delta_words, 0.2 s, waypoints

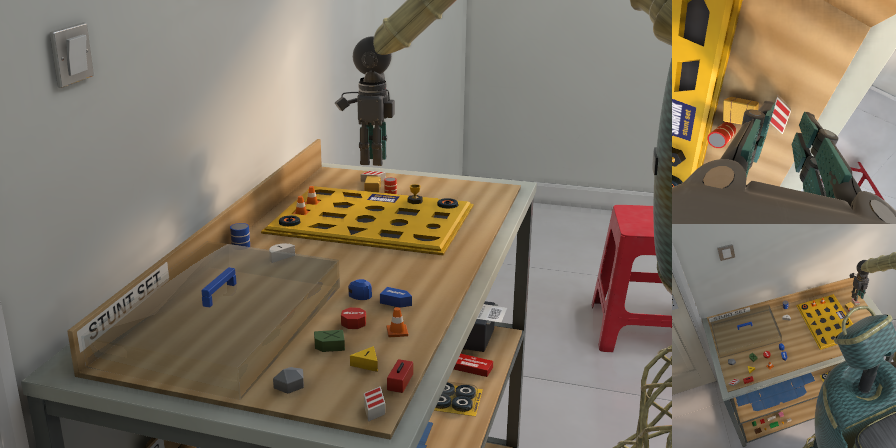R 68 640 1973, 0 100 0, 25 0 97, 35. Camera 1512, -1 38 92, 100 3 0

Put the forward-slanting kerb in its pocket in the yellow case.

R left 2 down 14 near 5 tipaway 0 close 3
